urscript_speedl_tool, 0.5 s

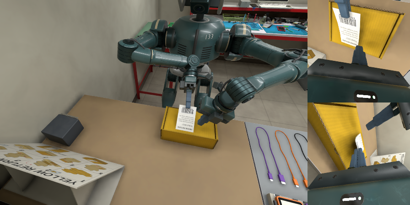R 145 473 447, -13 57 -81, -15 -82 -55, 0. L 179 467 351, -30 94 17, 91 34 -22, 0. Base. Camera 606, -2 71 71, 100 2 0

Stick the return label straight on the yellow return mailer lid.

speedl(in_tool([-0.002, -0.042, 0.015, 0.00, 0.00, 0.00]), a=5) # right
rq_move(255) # right
speedl(in_tool([-0.011, -0.052, 0.122, 0.00, 0.00, 0.00]), a=5) # left
rq_move(255) # left
set_base([0.000, 0.000, 0.000])
